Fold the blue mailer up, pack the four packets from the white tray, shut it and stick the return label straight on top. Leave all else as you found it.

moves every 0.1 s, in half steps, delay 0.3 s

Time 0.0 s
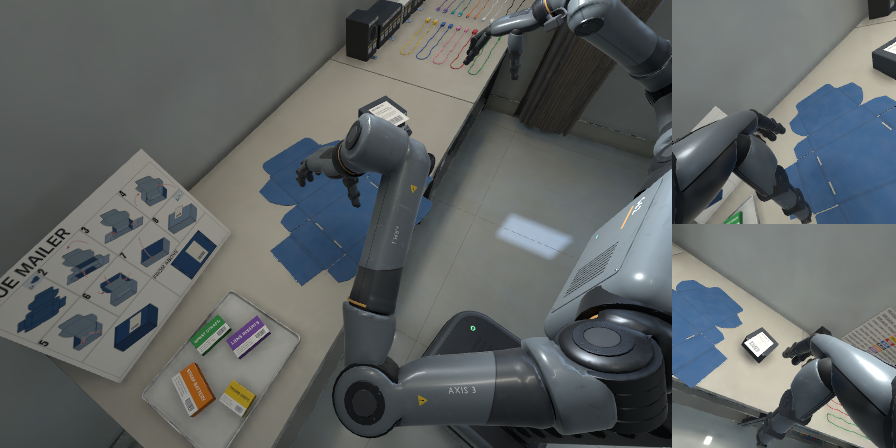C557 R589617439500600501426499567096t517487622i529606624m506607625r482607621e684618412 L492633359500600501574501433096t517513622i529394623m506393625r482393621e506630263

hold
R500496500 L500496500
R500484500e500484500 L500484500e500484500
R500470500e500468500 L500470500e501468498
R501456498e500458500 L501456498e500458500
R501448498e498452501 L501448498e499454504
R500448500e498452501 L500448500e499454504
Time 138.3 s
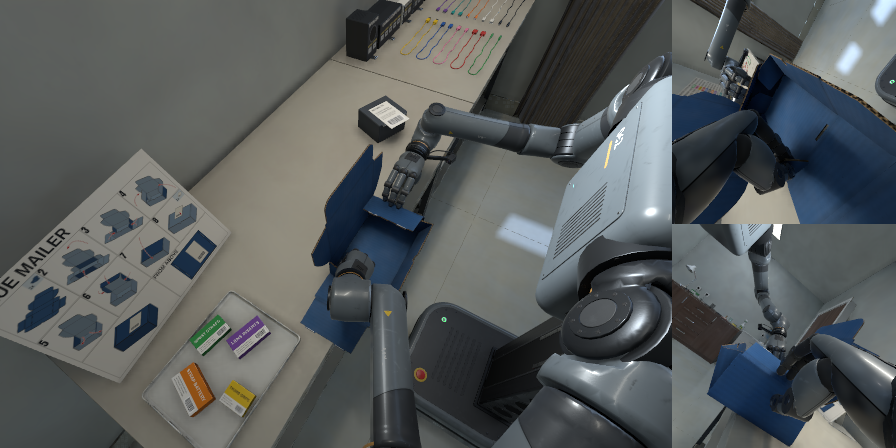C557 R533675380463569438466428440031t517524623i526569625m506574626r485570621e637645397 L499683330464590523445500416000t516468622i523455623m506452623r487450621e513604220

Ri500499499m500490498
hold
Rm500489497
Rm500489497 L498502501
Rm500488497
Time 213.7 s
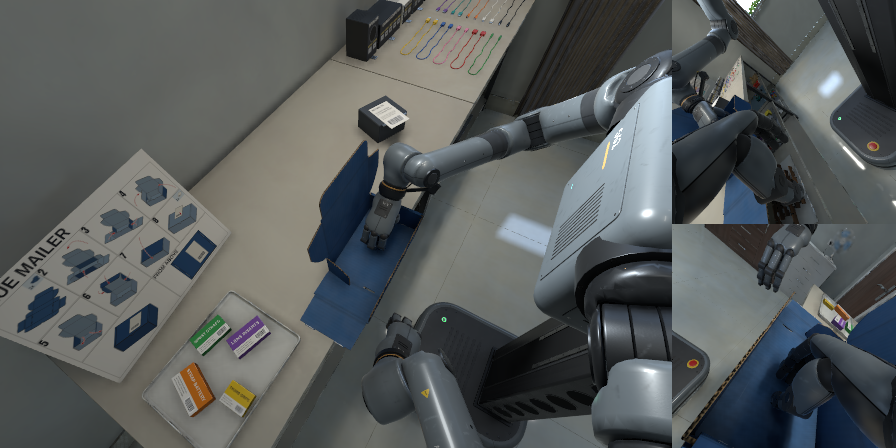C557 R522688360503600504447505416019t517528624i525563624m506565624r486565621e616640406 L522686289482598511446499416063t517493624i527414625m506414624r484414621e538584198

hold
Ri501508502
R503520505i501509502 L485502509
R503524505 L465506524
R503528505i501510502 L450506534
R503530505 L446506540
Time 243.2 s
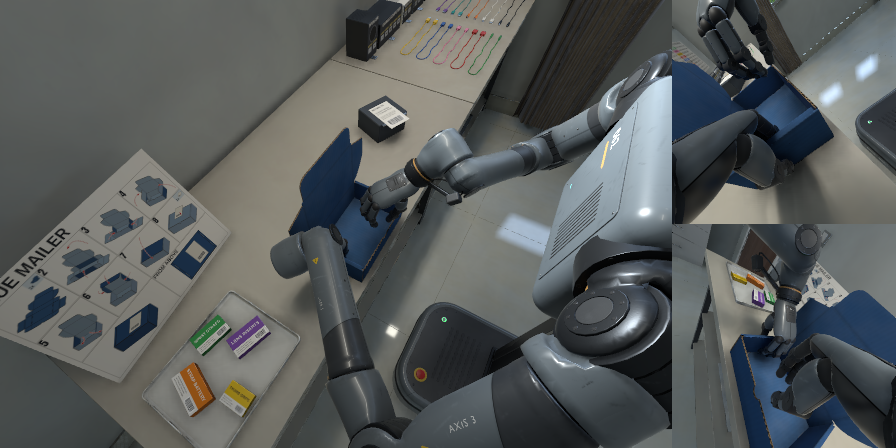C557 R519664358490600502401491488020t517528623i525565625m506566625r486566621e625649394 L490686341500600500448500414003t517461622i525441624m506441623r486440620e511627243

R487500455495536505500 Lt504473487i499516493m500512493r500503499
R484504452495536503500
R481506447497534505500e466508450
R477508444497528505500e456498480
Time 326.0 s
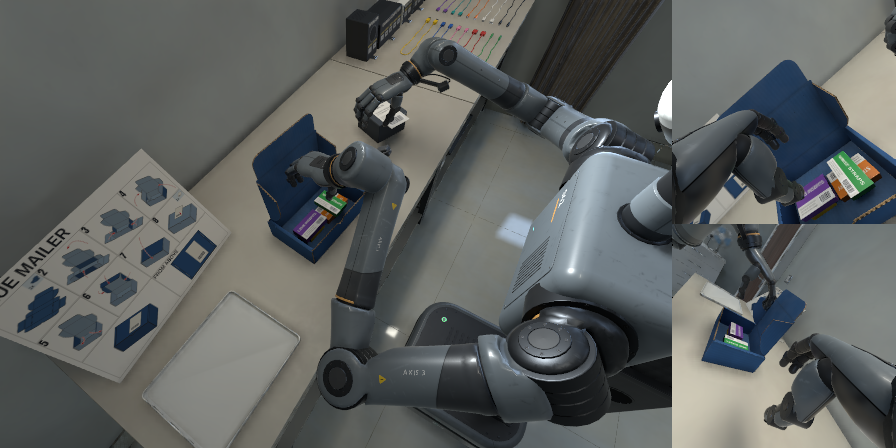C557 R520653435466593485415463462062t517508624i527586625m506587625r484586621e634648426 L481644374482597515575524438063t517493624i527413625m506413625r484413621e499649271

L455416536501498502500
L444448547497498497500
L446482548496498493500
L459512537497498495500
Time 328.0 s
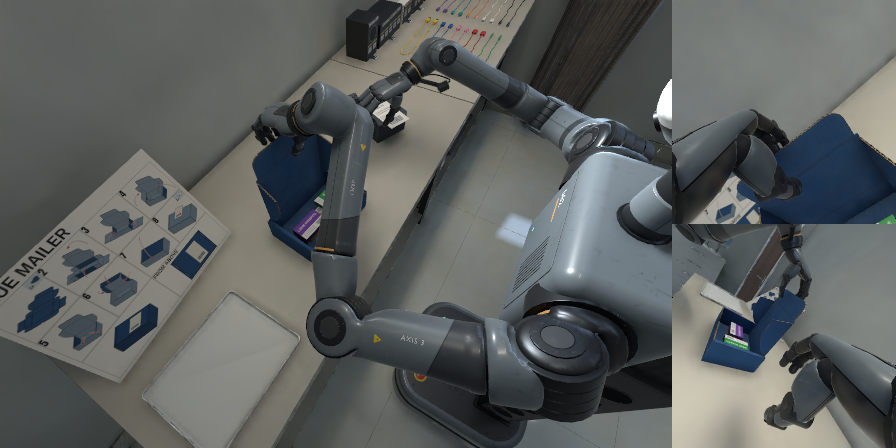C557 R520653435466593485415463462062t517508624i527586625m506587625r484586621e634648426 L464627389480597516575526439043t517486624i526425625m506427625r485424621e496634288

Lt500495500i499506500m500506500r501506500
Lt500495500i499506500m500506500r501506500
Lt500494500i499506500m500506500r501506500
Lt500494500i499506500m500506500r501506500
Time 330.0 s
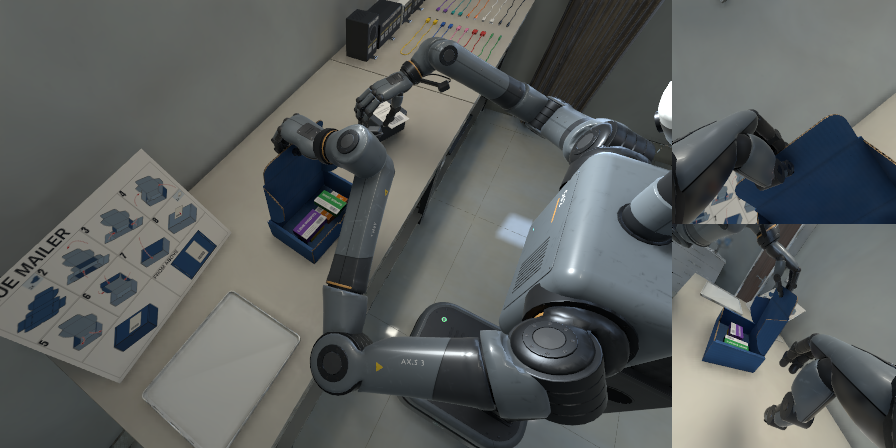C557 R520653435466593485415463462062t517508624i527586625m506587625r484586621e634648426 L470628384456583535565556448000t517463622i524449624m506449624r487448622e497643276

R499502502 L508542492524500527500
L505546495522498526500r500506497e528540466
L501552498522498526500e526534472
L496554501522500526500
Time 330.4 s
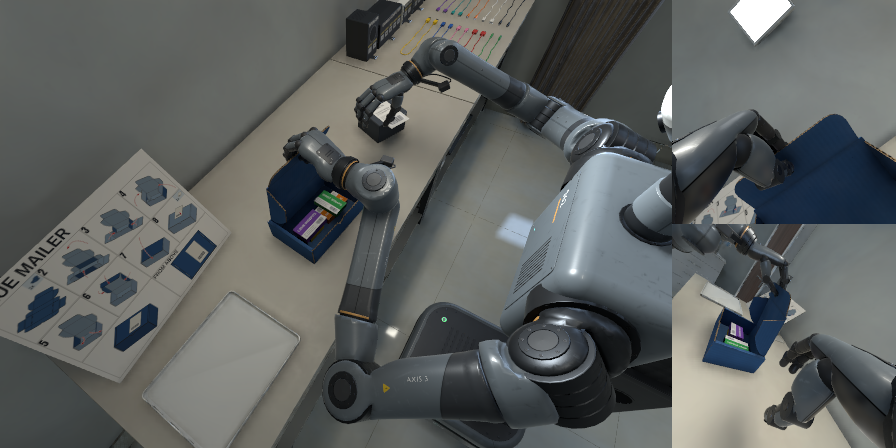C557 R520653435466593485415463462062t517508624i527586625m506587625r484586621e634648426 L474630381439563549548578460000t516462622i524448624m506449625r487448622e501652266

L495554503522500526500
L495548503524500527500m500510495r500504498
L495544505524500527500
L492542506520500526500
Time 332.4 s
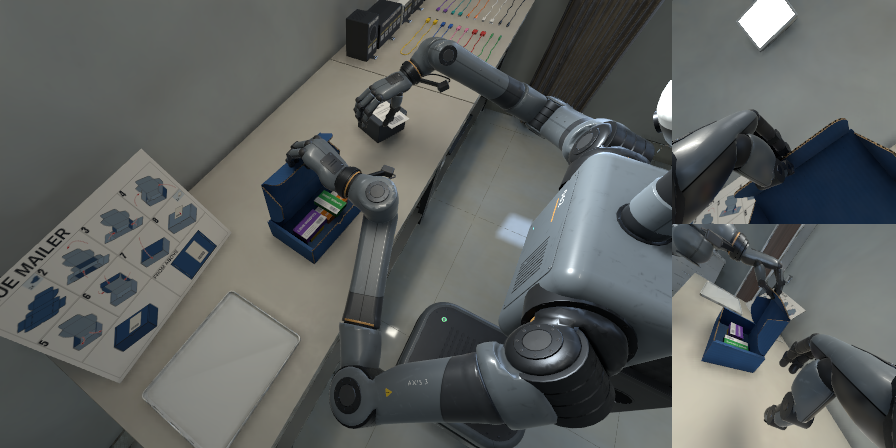C557 R520653435466593485415463462062t517508624i527586625m506587625r484586621e634648426 L474633381437560550547580462000t516463623i524450624m506449624r487449621e504657264

R439576472511514472500 Lt500501500i500499500m500499500r500499500
R434564477508510475500 Lt500501500i500499500m500498500r500498499
R433552480507506481500 Lt500501499i500498499r500497500
R430544484506504485500 L502500501t500502500i500497500m500497500r500497500
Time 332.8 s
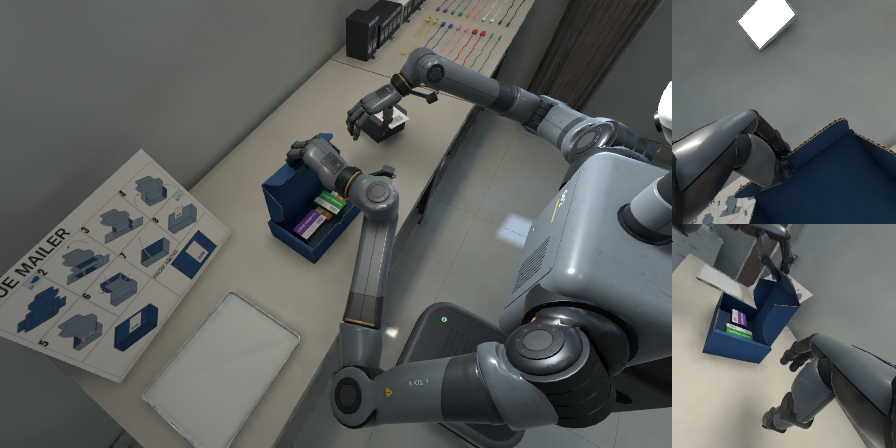C557 R514663432477597491409475467076t517500624i528593625m506594625r483593621e631648427 L474633381437560550547580462000t516465623i524449624m506448625r487449621e504657264

R431540486505504487500 L515490489499500498500t500508500i501488500m500487501r499492500
R436536485505504489500 L528476478497500497500t500513501i502482500m500485500r499486500
R459522489504502493500 L531466475495502495500t500517500i502479500m500485499r498482500
L525464484490504489500t500517500i502482500m500482499r498481500
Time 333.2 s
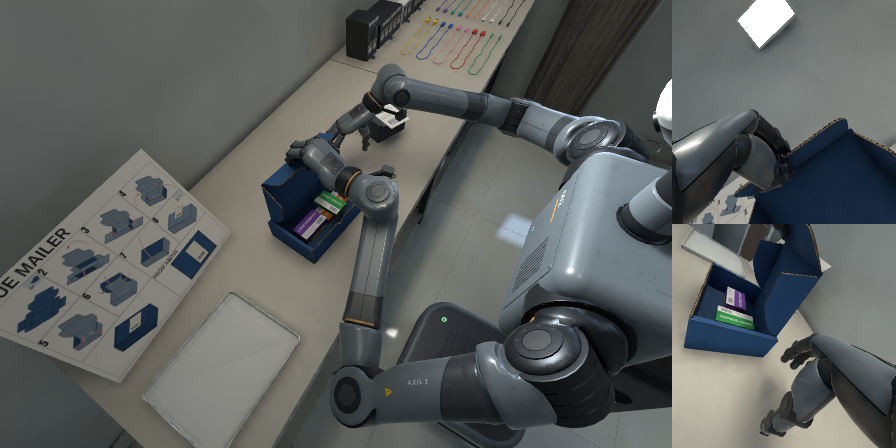C557 R500674429491600496405490470083t517497624i528596625m506597625r483596621e615648427 L475633381438561549547580462005t516467623i524445624m506445624r487445621e504657265

L502458507479506476500t500511500m500487500r499486500
L477456531468510465500t500505500e463432563
L466456545463512461500e462416573
L464462544463512461500
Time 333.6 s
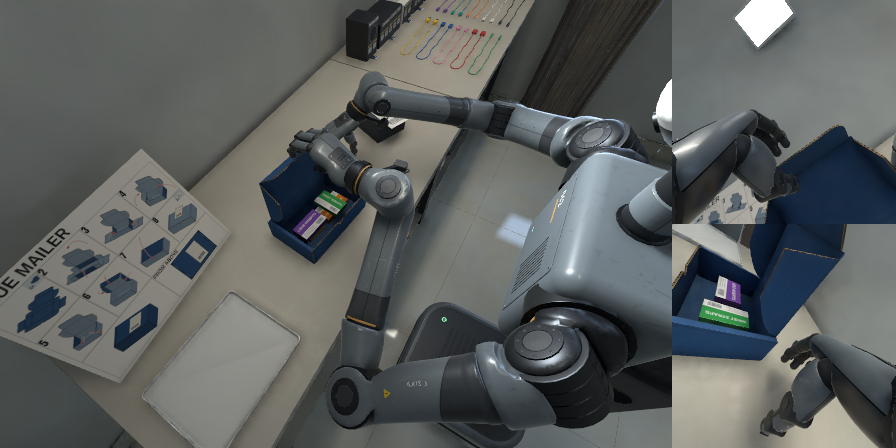C557 R493678427496600498404495471083t517497624i528596625m506597625r483596621e604648425 L480627377443568547552573456046t516485623i526422624m506424624r485424621e503656265

L471482540463514461500r500499500
R501500498 L478508536462514463500
R499500498 L480532536460514463500
L483544535463514466500
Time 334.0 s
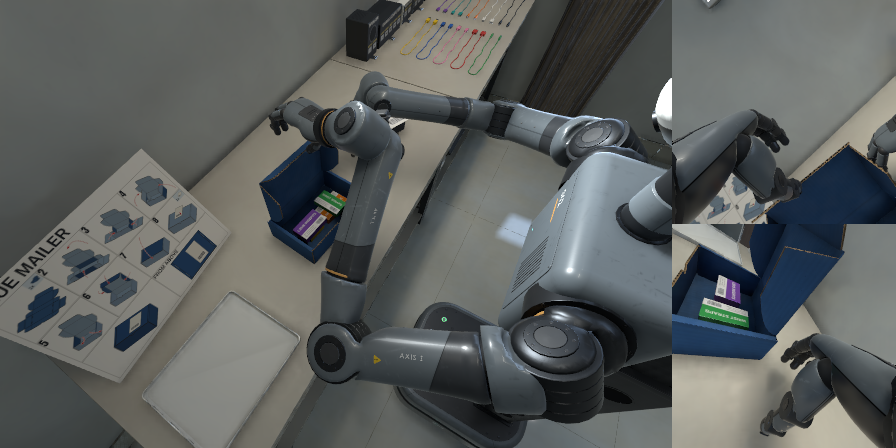C557 R493678427495600498404495472083t517497624i528596625m506597625r483596621e604648425 L474619385470591529564541435052t516488623i527419624m506419624r484419621e496640280

L490532522478510480500
Lt501499500
hold
R502498501 L500500500t502498500
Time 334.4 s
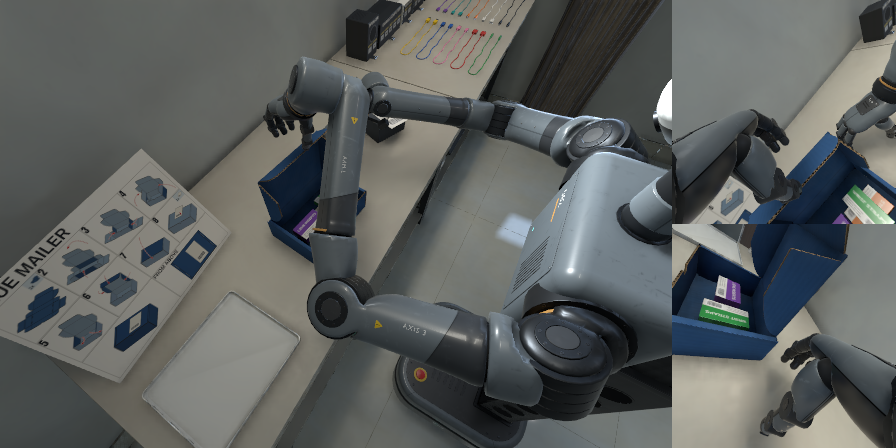C557 R493678427495600498404495471083t517497624i528596625m506597625r483596621e604648425 L471626392498600503562504422053t516489623i527419624m506419624r484419621e496628294

hold
L502504501t501498500
L515516491502500501500
L530528481503500503500t501497500
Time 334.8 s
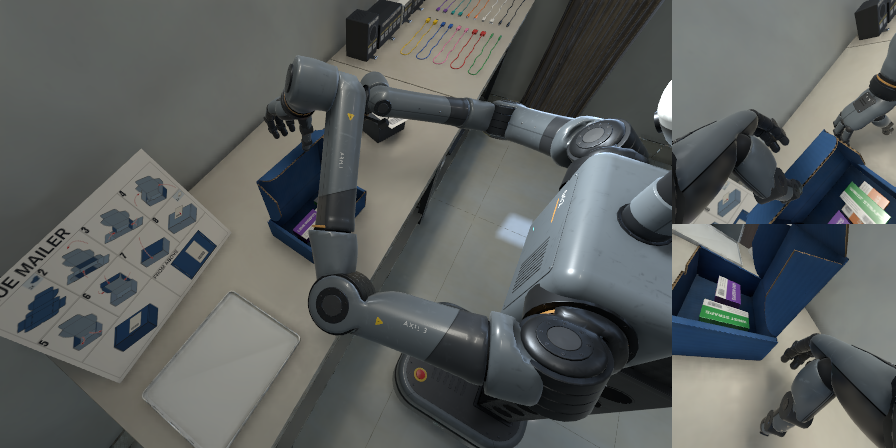C557 R493678427495600498404495471083t517497624i528596625m506597625r483596621e604648425 L471627392498600502562503421053t516489623i527419624m506419624r484419621e497627295

L535532476505500503500
L537534479505500503500t502497501i500500501
L536536480507500506500
R499502496 L538538481507500506500
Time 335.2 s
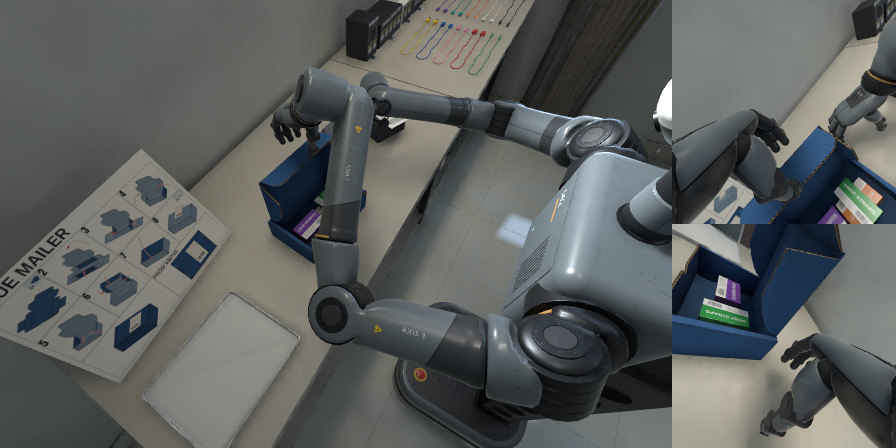C557 R493678427495600498404495471083t517497624i528596625m506597625r483596621e604648425 L475630390497600504562505421052t516488623i527419624m506419624r484419621e496631292

R486504476 L536538480507500506500
R475506454 L534536482507498506500t501500500
R469506446 L521532491504500501500t501500500i500499500
R469510451
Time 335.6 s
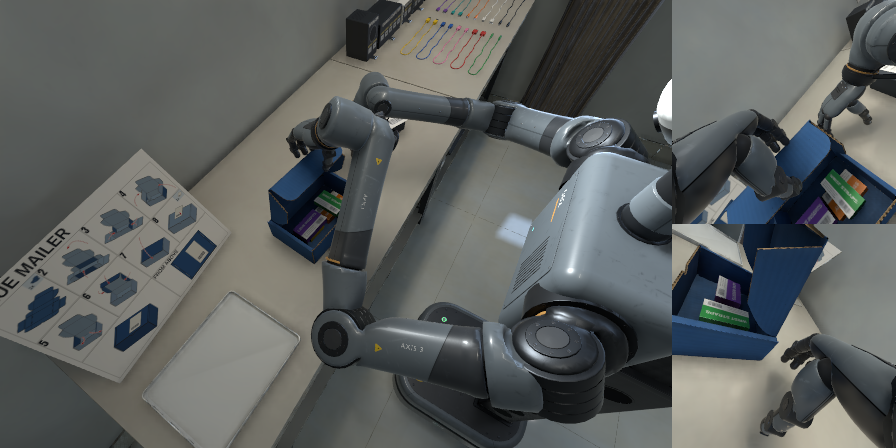C557 R492678426495600498404495472083t517497624i528596625m506597625r483596621e604648425 L483637385492599510561512422050t517486624i527419625m506419624r484419621e497640285

R479508461
R489506470 L498520506496500499500i500496500
R496504482 L508530502498500499500t500497499
L515544498500500500500i501494501
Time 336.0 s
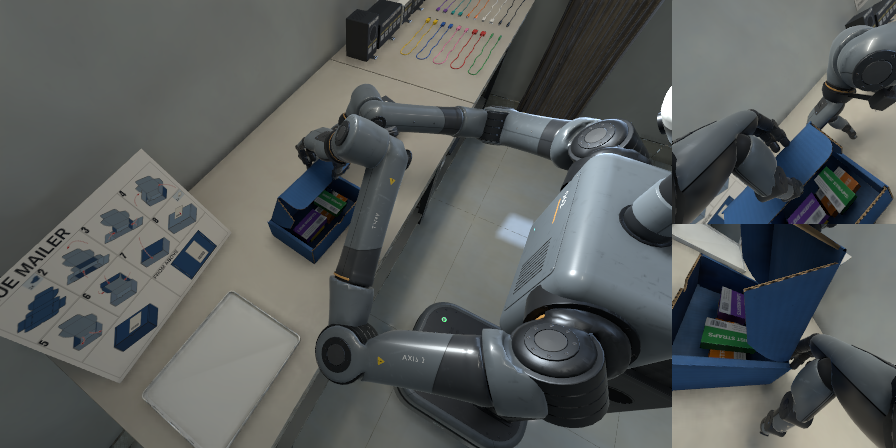C557 R486679414496600499404495471083t517497624i528596625m506597625r483596621e599650422 L487640383490598514561517423051t517489624i526422624m506419624r484419621e498645281

L518546496503500503500
L520536495505500505500i500505500m500501500r500504500e506518477
R501500498 L514522495t502491500i499511499m500503500r501506500
Lt503483499i499514499m500505499
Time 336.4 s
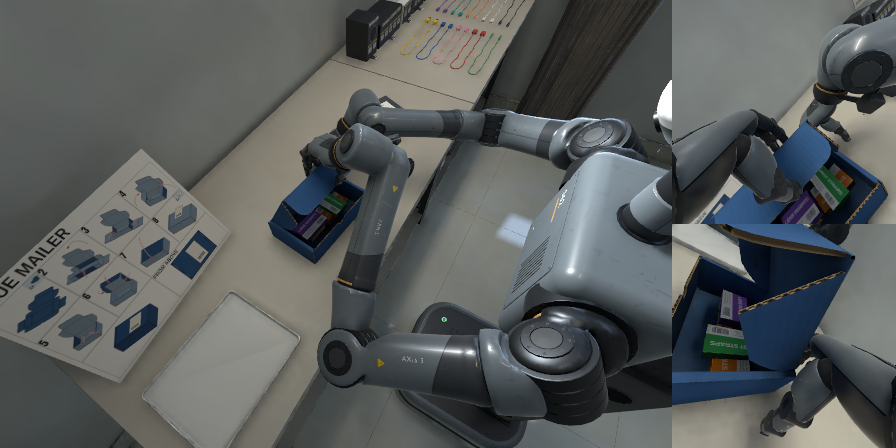C557 R486680412495600498404495472083t517497624i528596624m506597625r483596621e598651421 L489645383489598515561518423056t516490623i527416625m506419624r484419621e499648279

Lt502481499i499514499
L500506500i499512499
Lt502483499i499510499m500502500
Ri500500501 Lt502488499i499508500m500501500
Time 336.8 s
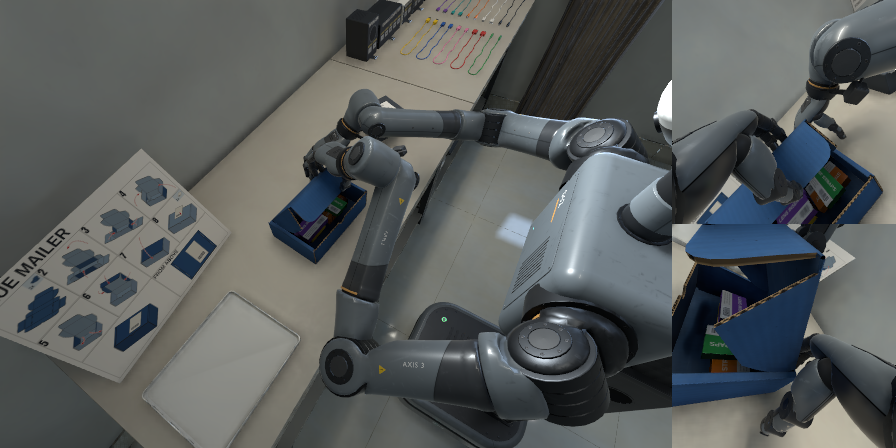C557 R486680412495600498404495472083t517497624i528596625m506597625r483596621e598651421 L491648382487598517560522423055t516491623i527417624m506421624r485424621e500650276

L505506495498498499500t501496500i500503500m500501500
L509508490t500501500i500500501m500500499r500499500
Ri500499500 L512510487t500502500i500499500m500499500r500498500
L514508485497498497500t500502500i500499500m500498500r500497500
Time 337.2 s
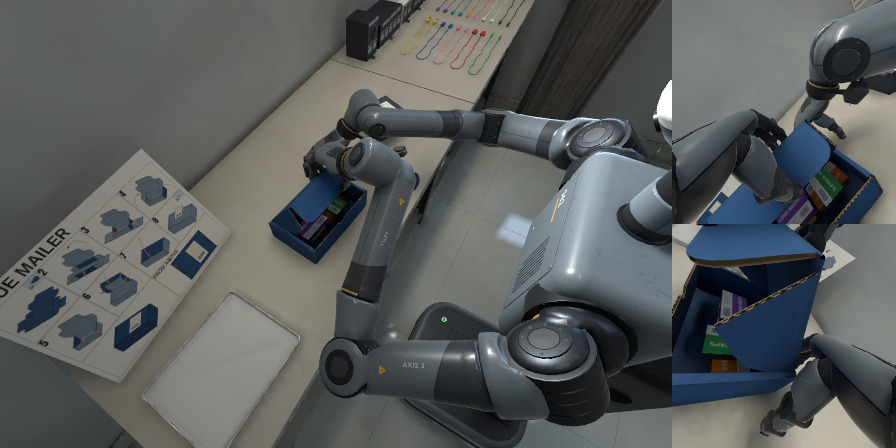C557 R486680411495600498404495472084t517497624i528597625m506597625r483596621e598651421 L491648381487598517561522424055t516491624i527417625m506421624r485425621e500650275

L515510483493498494500t500503500i500498499m500498500r500497500
Ri500499500 L517510484489500493500t500506500i500495500m500493500r499493500
L518510486486502490500t500511500i501490500m500488501r499484500
Ri500499500 L516508488485500488500t500511499i501490500m500488500
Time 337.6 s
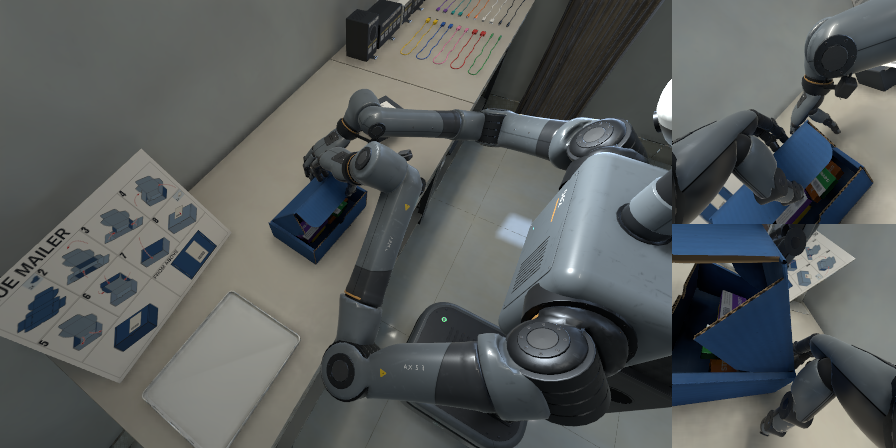C557 R486680411495600498404495472084t517497624i528597625m506597625r483596621e598651421 L494650379488598515562519424060t516493624i527414625m506419624r485423621e501652274

L510506492490500491500t500508499i501493500m500493500
Lt501500500m500497500
Lt500497500
Lt500496500i500502500
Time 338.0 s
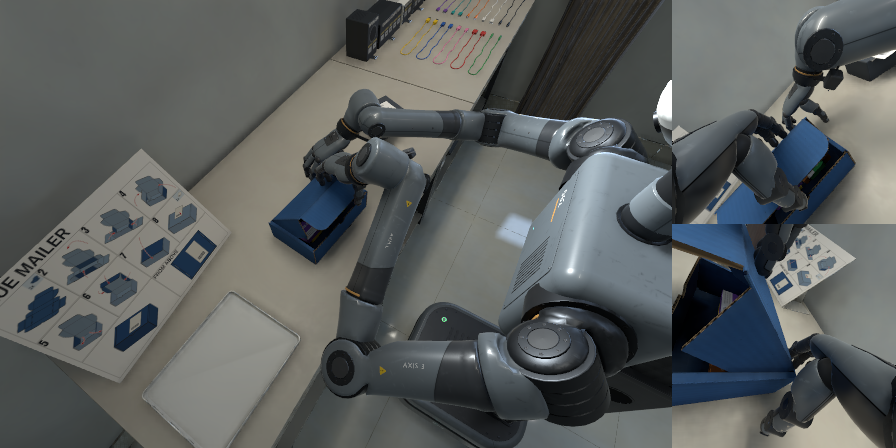C557 R486680411495600498404495472083t517497624i528596625m506597625r483596621e598651421 L498652375495600506563507423082t516504623i528403624m506406624r483408621e501651275

L499502502t500496500i500500501r500503500
L494504507495500497500t500492500i500501500r501508500
L489506512491500494500t500488500r501512500
L489508512491502494500t500496501i500503501m500501500r500499500
L489514512t500493501i500505501m500503500
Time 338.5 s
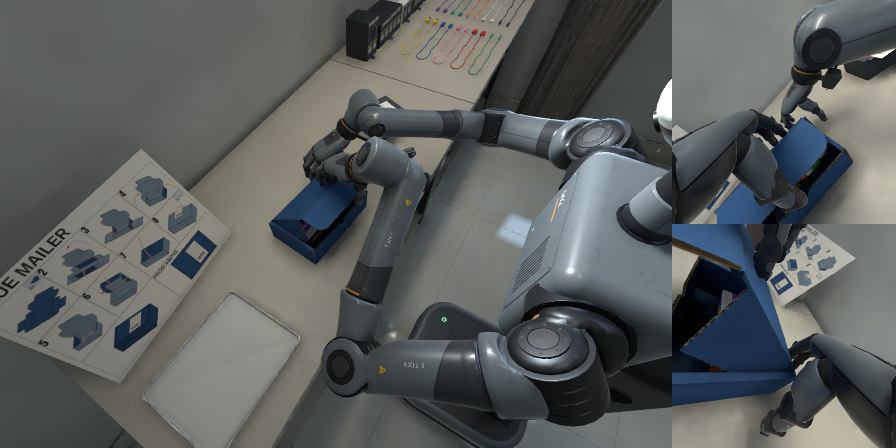C557 R486680411495600498404495472083t517497624i528596625m506597625r483596621e598651421 L498652375496600505563507423082t517501623i528401624m506405625r483407621e501651276

L486520513497500497500t500490501r499493500
L486522513498500499500t500486501m500502500r500498500
L491530512505500503500t500483501i500505501r500501500
L495536513512500509500
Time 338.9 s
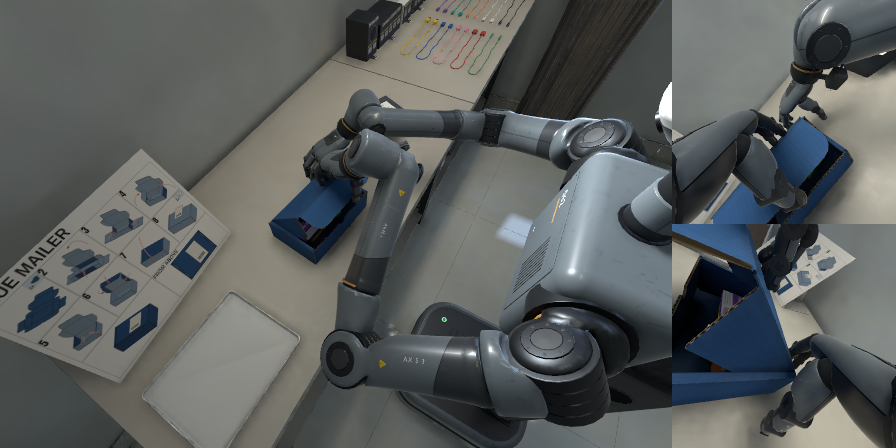C557 R486680411495600498404495472083t517497624i528596625m506597625r483596621e598651421 L496653378499600501563502422083t517502623i528401625m506405624r484410621e500650279

L501538513515500512500t501481501i499508502m500504501
L503540511515500512500
L499540510513502512500t502483501i499510503m500505501
L496538509508502508500t502484500i499511502m500506500
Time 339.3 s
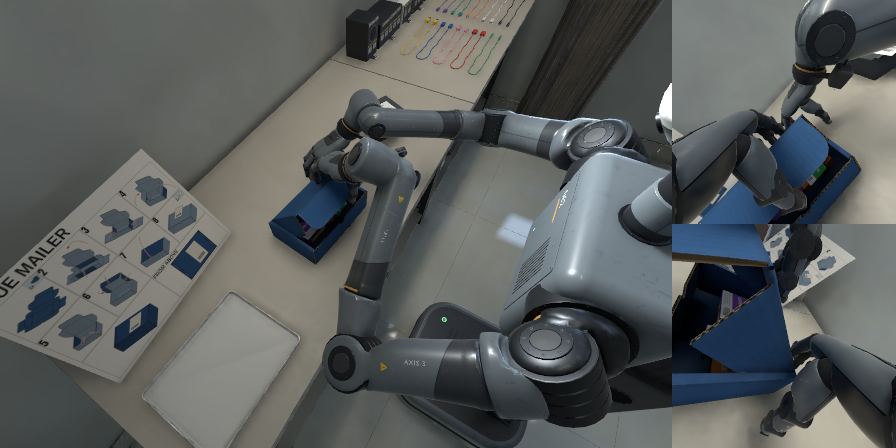C557 R486680411496600498404495472083t517497624i528596625m506597625r483596621e598651421 L494656380493599508563511423083t516501623i528400624m506404624r483409621e501652277

Ri500500499 L496530507t502485500i499512502
L498522506497500497500t502485500i499513502m500506501
R499502502 L499518504t502484500m500505501
Ri500501500
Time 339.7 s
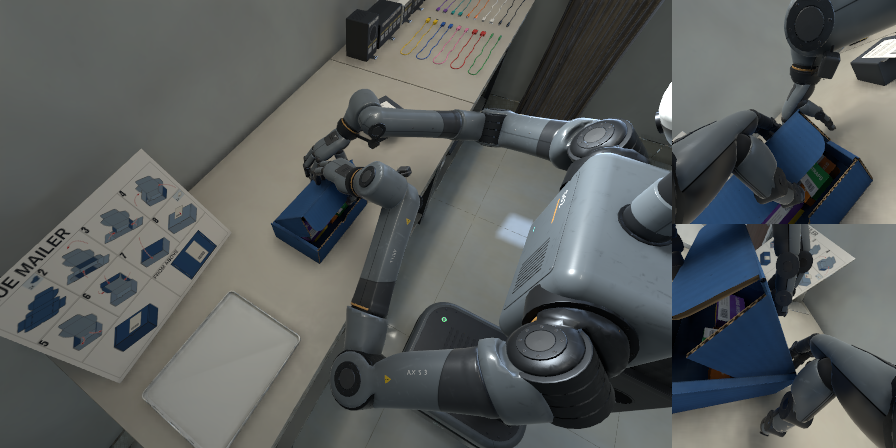C557 R486680411495600498404495472083t517497624i528596625m506597625r483596621e598651421 L494661382482596522560528425075t516495624i528400625m506406624r484410621e504658271

Lt502483500i499513502m500505501
Lt502482499i499514502m500506501
hold
Ri500500501 Lt502482499i499516502m500507501
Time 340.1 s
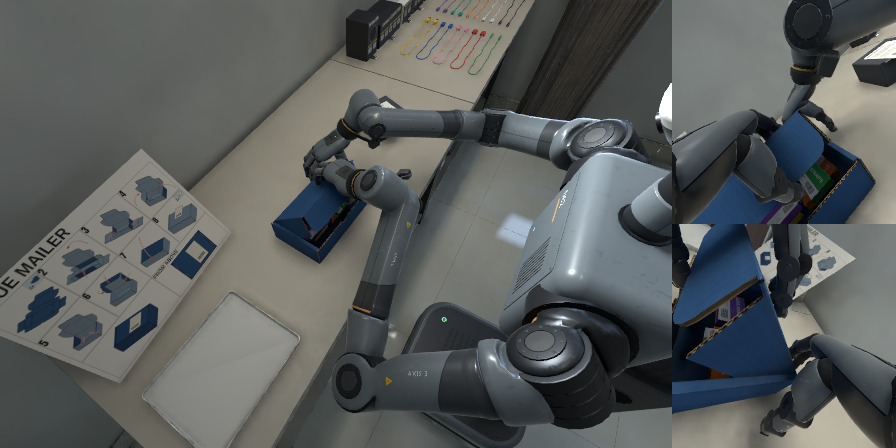C557 R486680411495600498404495472083t517497624i528596624m506597625r483596621e598651421 L494661382481596523560530426072t516493624i528402625m506407624r484410621e505658270

Lt502481498
Ri500499501 Lt502481498i499517502m500508500
Lt501481498i499517502
Ri500498500 L496508499t500486497i499517499m500511499r500503500
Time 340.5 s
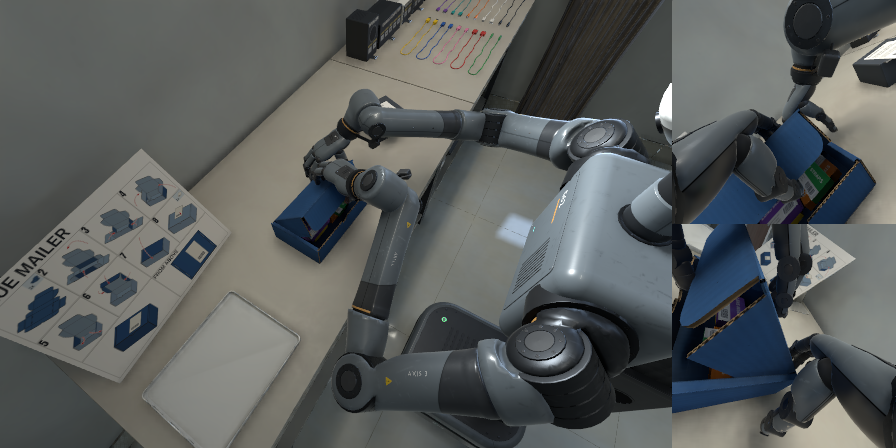C557 R486680411495600498404495472084t517497624i528598625m506597625r483596621e598651421 L494661382481595523560530426068t517490624i528402625m506407624r484410621e505658270

Ri500498500 Lt499492498i499513498m500509499
R498500499i500498500 Lt499498499i500508499m500505500r500502500
Lt499504500i500500499m500499501r500501500
Ri500501500
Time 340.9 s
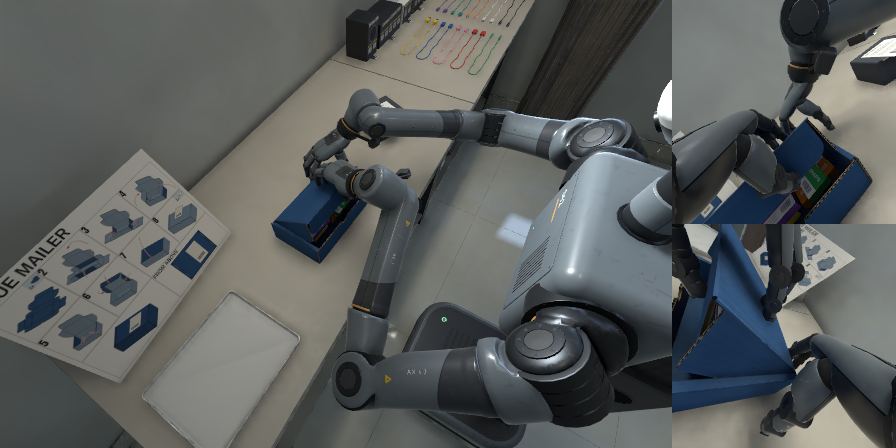C557 R486680412495600498404495472084t517497624i528597625m506597625r483596621e598651421 L494662382483596522560528425049t518479624i527411626m506415624r484410621e505658271

Ri500501500
Lt498496500i500505500m500504500r500501500
R500502500 Li500505500
Li500505500
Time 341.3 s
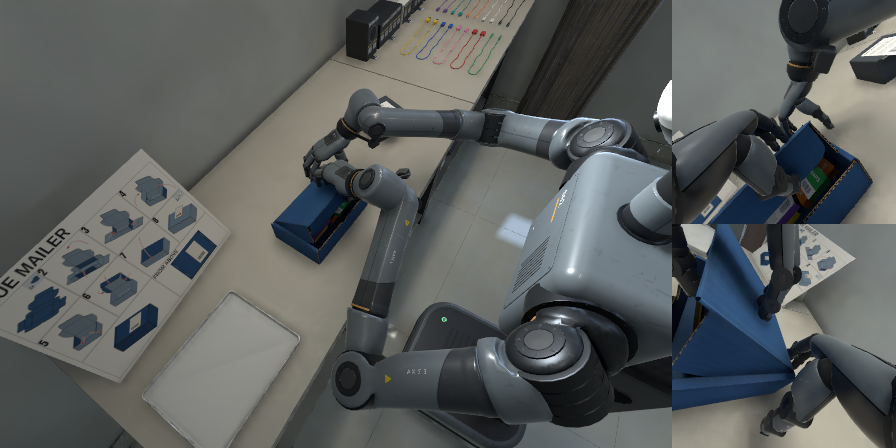C557 R486680411495600498404495472083t517497624i528596625m506597625r483596621e598651421 L494663382483596521560527425051t518483623i527413625m506417625r484412621e504658271

Lt497495499i500504500r500501500
Li501503500m500503500
L496506499500500500500i501503500
L500516500503498503500t498498500i501502500m500502500
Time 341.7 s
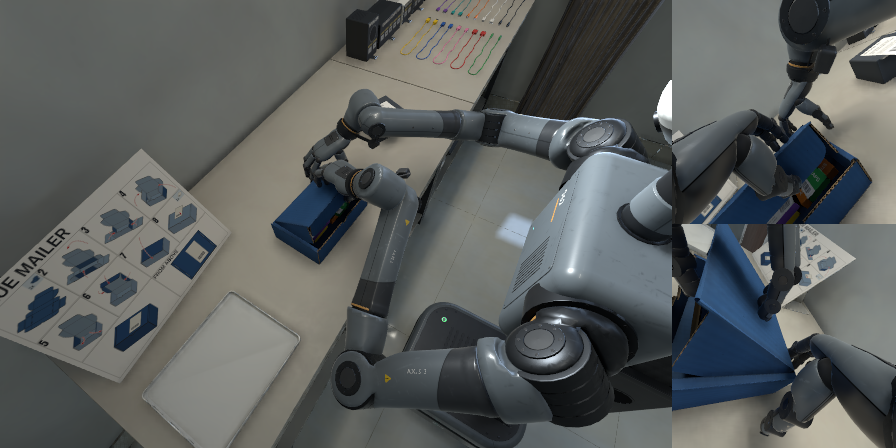C557 R486680411495600498404495471083t517497624i528596625m506597625r483596621e598651421 L494663382484596521561526425051t518483624i527415625m506417625r484413621e504658271

L506524500505494505500t498499500i501501500
L512526495503496503500t500499500
R499500502 L516524494t501498500
L519518490495500497500t501493499i500503500m500504499r500501500
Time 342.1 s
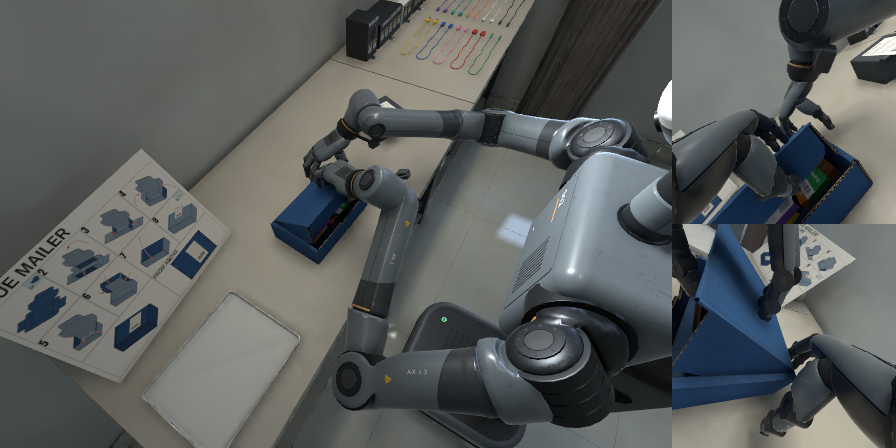C557 R486680411495600498404495471083t517497624i528596625m506597625r483596621e598651421 L494663382482596522561528426050t516483623i527415625m506417625r484414621e505659270

L519514490490500491500t501492499
L514512493482502483500
L507510498475502479500r500501500e488480532
L502510501471500476500t500495500i500502500e486476540
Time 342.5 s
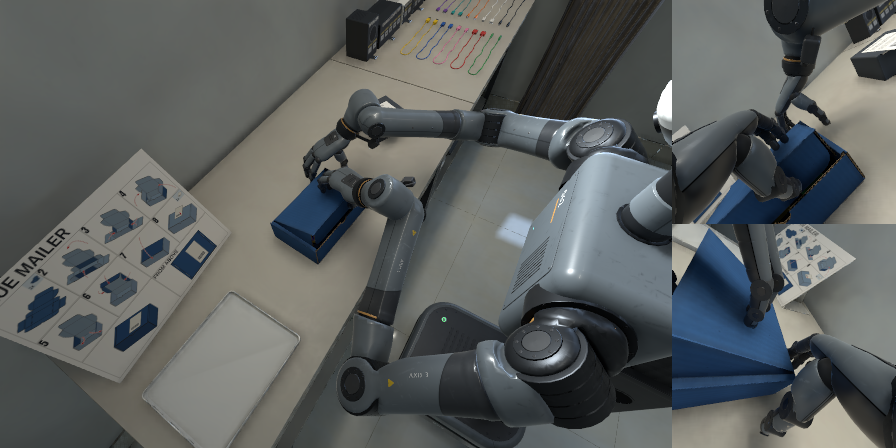C557 R485680411495600498404495471083t517497624i528596625m506597625r483596621e598651421 L497667381480595522562530428055t516486624i527414625m506414625r484414621e507661269

R501500504 L499512502471500476500t500495500i500503500m500505500r500501500
R506486524500496500500 L499514504473500476500t500494499i500504500r500501500
R511468544500492500500 L498512501475500479500t500509500i500503500m500499500r500504500
R522446549 L498508499483500487500r500503500
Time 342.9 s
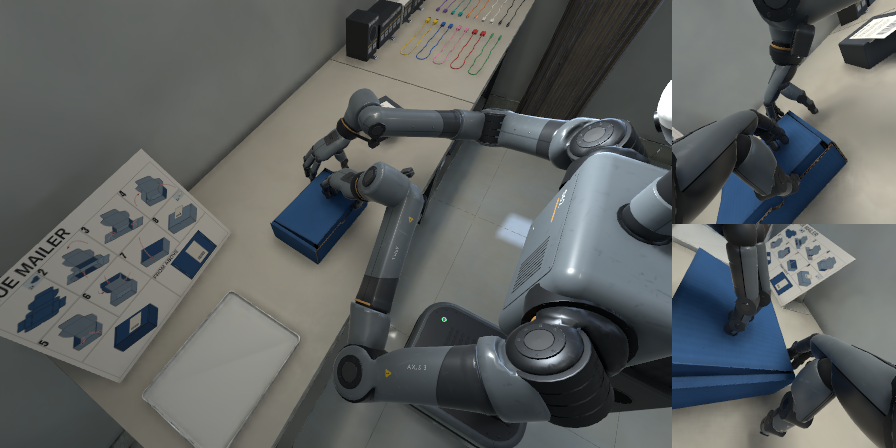C557 R486680411495600498404495471083t517497624i528596625m506597625r483596621e598651421 L499669380494600507565509424047t517480623i527417625m506418624r484415621e505658274

R527446540
R499504498 L500500500500500500500
Li500503500
hold
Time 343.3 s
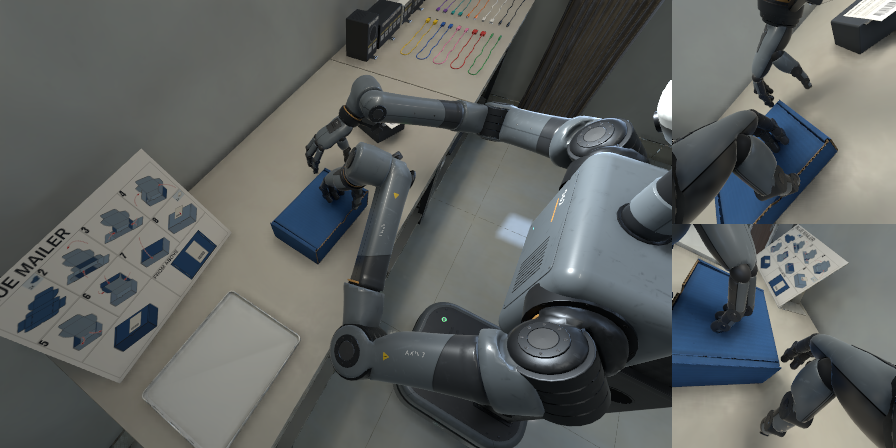C557 R489673419495600498405495468083t517497624i528596625m506597625r483596621e600647424 L499671380509599490565487425048t517483623i527418624m506419624r484418621e504655282

Li500500501
Li500499500
Li500499500
R510480511 L499494496i500499500
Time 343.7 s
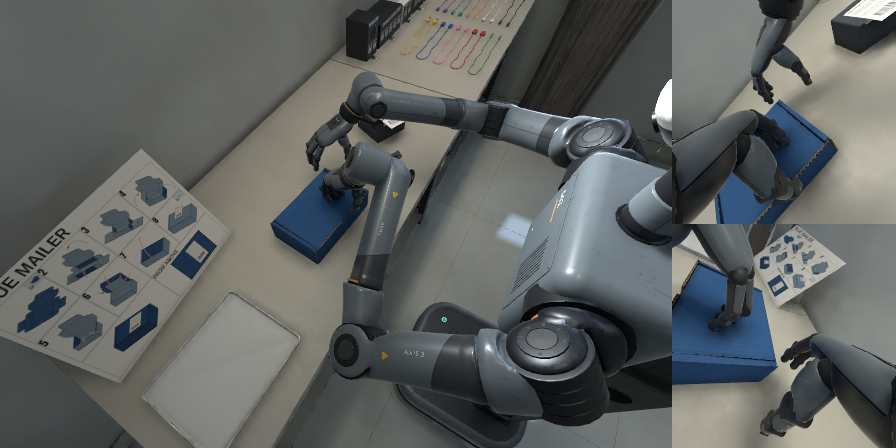C557 R488674419496600498405495468083t517497624i528596625m506597625r483596621e599647424 L499671380509599490564487425051t517487623i527420624m506419624r484418621e504655282

R525452529 L500486492
R537434541 L505480489
R537434539 L507478489498500499500
R526454527500500500500 L505470489
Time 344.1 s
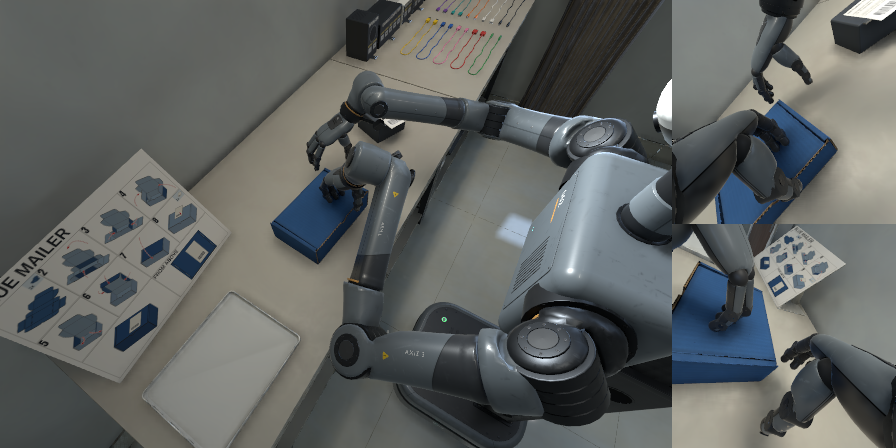C557 R489672420496600498405495468083t517497624i528596625m506597625r483596621e600647424 L499670380509599490565487425051t517487623i527420625m506419624r484418621e504655282

L504458486
R501498502500500500500 L501464488
hold
hold
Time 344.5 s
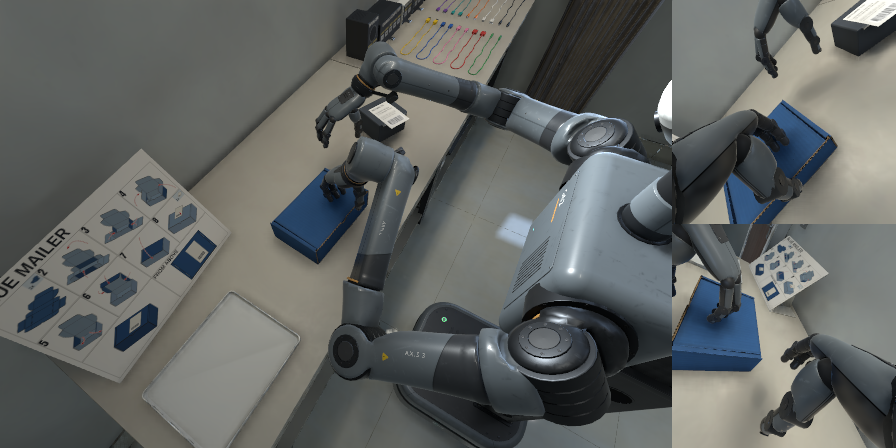C557 R496659428495600498405495468083t517497624i528596625m506597625r483596621e605641428 L500665377509599490565486425052t517487623i527419625m506419624r484418621e503654282

hold
hold
hold
L502498501
hold
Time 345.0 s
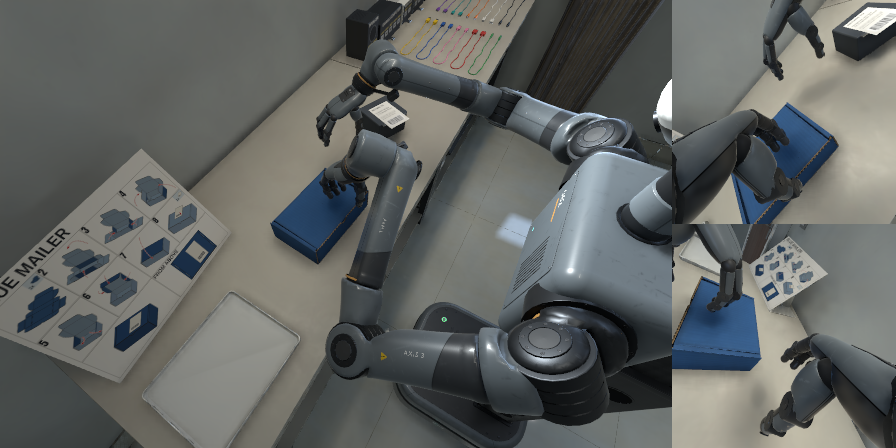C557 R496659428495600498405495468083t517497624i528596625m506597625r483596621e605641428 L500661376509599489565486425052t517487623i527419625m506419624r484418621e502652282

hold
hold
B494500500
L500500500 B481500500
B470500500
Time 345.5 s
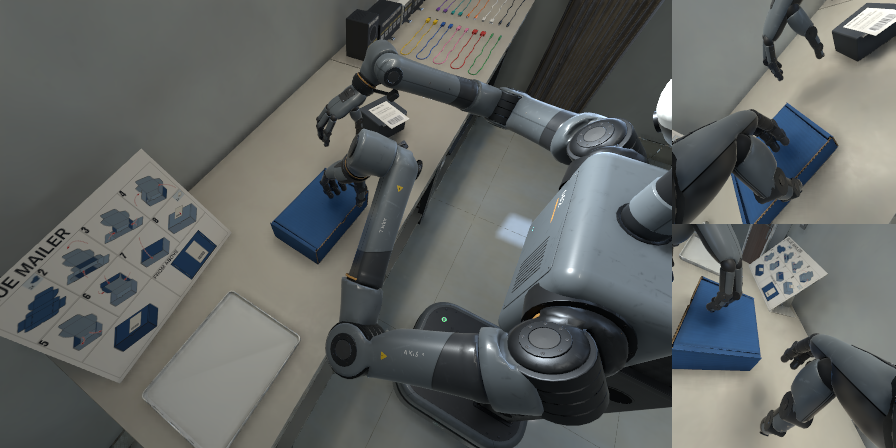C557 R496659428495600498405495468083t517497624i528596625m506597625r483596621e605641428 L501660376509599489565486425052t517487623i527419625m506419624r484418621e502652283

B469500501
B479500501
hold
hold
